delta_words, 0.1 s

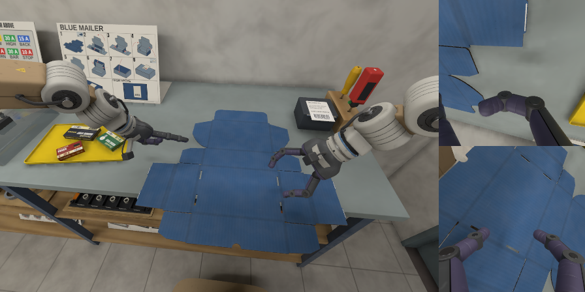R 159 422 276, -58 82 7, -34 -31 89, 65, tips 0 -41 146, 0 40 147. L -202 459 431, 26 89 38, -97 24 9, 60, tips 0 -26 105, 0 -103 128. Base. Head 6 47. Camera 1344, 0 73 68, 100 0 0

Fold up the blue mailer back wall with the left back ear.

R left 42 down 12 near 9 tipnear 7 cw 8 tipleft 7 open 1t500500500i500500500 L left 17 down 10 away 7 tipaway 1 tipleft 1 open 1t500501498i500500500 B500500500 E500500
